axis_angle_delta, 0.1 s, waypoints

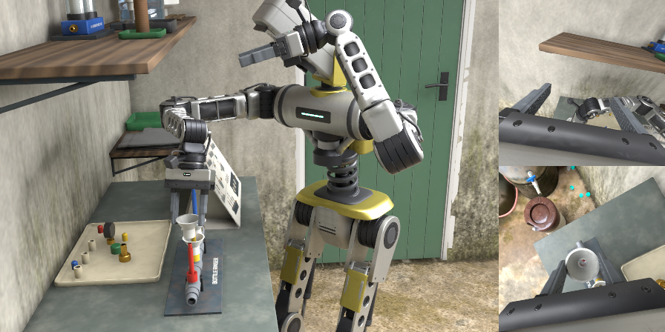R 540 -41 1010, 31 18 -94, 51 -86 0, 55. L 431 59 1381, 68 -68 -28, -71 -70 -5, 110. Base. Camera 1276 879 1529, -68 -66 -32, -69 73 -3

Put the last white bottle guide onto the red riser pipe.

right position: 0.0 -0.1 -2.3; gripper: 5.0
left position: 0.0 0.0 0.0
base: 0.0 0.0 0.0
